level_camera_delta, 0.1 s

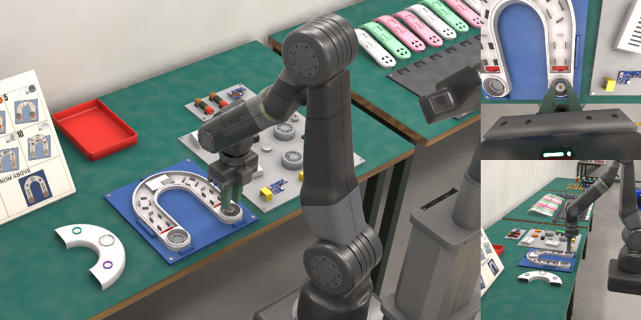R 48 1209 1364, -1 100 0, 72 0 69, 23. Base. Camera 1259, 4 62 78, 100 -6 0

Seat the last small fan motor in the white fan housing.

R517486538500505500499 B500500500
